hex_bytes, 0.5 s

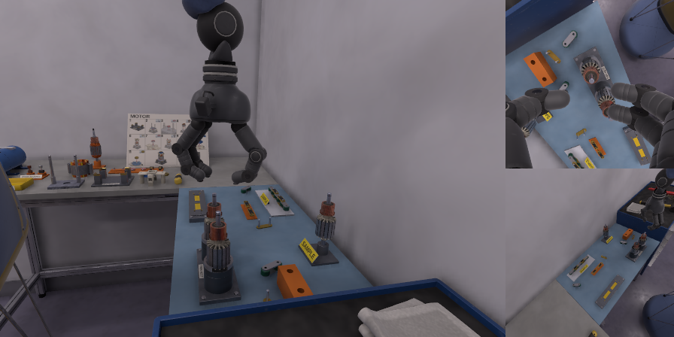R -56 169 498, 0 100 0, -95 0 30, 49, tips 0 -36 159, 15 35 160, -15 35 160. Base. Camera 417, 1 28 96, 100 -4 0

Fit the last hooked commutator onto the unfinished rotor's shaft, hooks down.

done
